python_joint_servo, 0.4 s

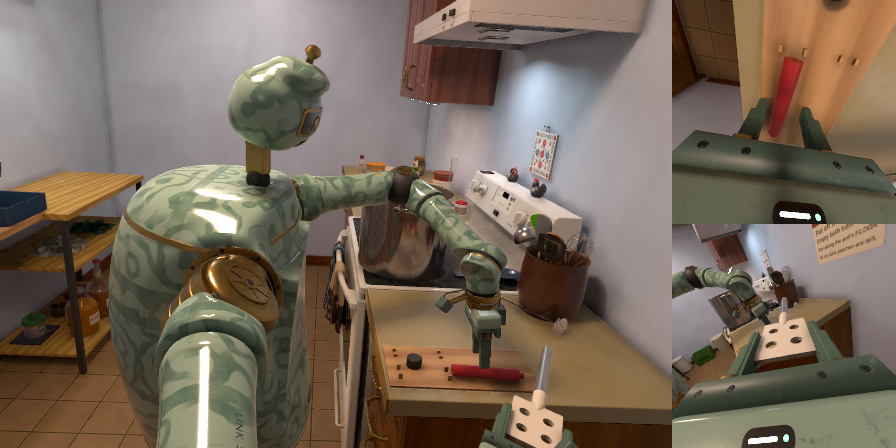R joints 59 81 -79 116 10 36 -133, 446 -222 189, 47 88 -1, 88 -47 -12, 63. L joints 103 30 -114 96 -114 77 -137, 507 138 58, 13 -1 -99, 5 100 -1, 46. Torso joints 373. Base. Camera 170 -693 597, 1 95 -30, 100 0 6
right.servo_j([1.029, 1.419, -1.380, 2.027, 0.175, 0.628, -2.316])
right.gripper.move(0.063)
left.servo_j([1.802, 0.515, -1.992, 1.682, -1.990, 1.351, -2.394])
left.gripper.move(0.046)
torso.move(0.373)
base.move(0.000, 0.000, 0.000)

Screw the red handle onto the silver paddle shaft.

right.servo_j([1.026, 1.418, -1.378, 2.027, 0.181, 0.631, -2.323])
right.gripper.move(0.053)
left.servo_j([1.748, 0.502, -2.006, 1.656, -2.018, 1.306, -2.379])
